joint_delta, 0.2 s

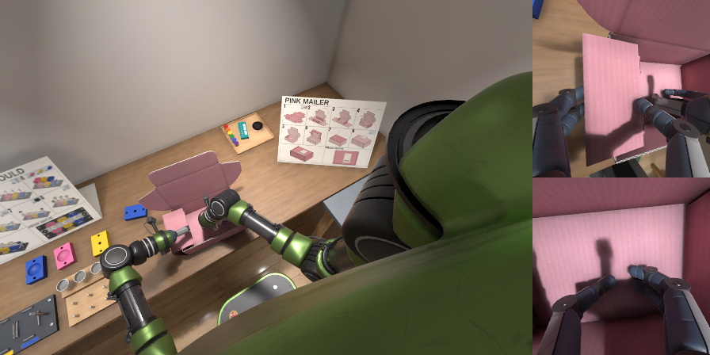R joints -24 -4 92 30 -63 109, 448 -22 20, 18 -8 -98, -11 -99 6, 19, tips 0 -16 144, 12 19 146, -12 21 145. L joints 7 -10 100 63 -88 62, 461 111 85, 38 -37 -85, -22 -93 30, 59, tips 0 27 145, 12 -51 147, -12 -47 147. Torso joints 726. Base. Camera 85 -33 915, 42 -26 -87, -52 -85 0

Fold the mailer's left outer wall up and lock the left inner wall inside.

R501500485503511491502t500496502i500500500m500498501 L517521471529457491485t500478492i500521499m500520499 T499 B500500500
